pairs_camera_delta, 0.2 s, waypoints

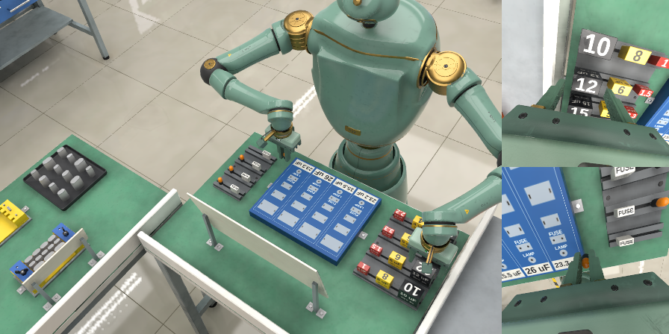R 114 -36 1653, 12 63 77, -78 -42 47, 13. L 477 267 1333, 12 63 77, -78 -41 47, 73. Base. Camera 1333, -12 -63 -76

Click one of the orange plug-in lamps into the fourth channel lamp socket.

R: position x=+35 y=+23 z=-16 rotation rx=-0.4 ry=+0.3 rz=-0.2 grip=-13 | L: position x=+0 y=+0 z=+0 rotation rx=+0.0 ry=-0.1 rz=+0.1 | base forward=+0 left=+0 turn_left=+0.0
